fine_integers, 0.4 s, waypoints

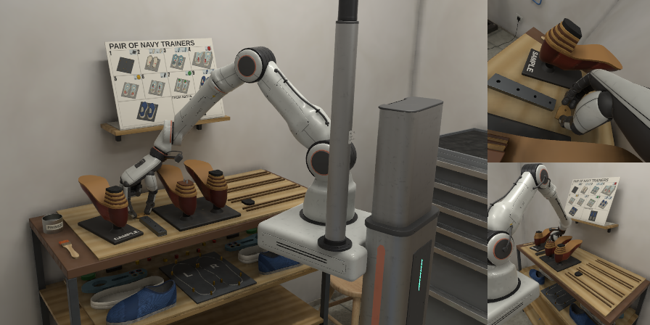R 676 222 32, 2 -2 -100, 42 91 -1, 27, tips 21 43 177, 34 90 179, 9 92 178, -14 57 94, -30 55 85. Base. Camera -713 1256 717, 63 -72 -29, -75 -66 0
67627,22166,3222,6680,30451,-303,2701,2147,4259,17686,3375,8996,17857,875,9183,17806,-1377,5711,9369,-2983,5537,8496,0,0,0

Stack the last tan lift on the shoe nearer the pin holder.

67601,22151,3088,6682,30449,-309,1123,2162,5259,17519,3331,8982,17723,878,9178,17645,-1377,5711,9119,-2983,5537,8296,5,9,-1
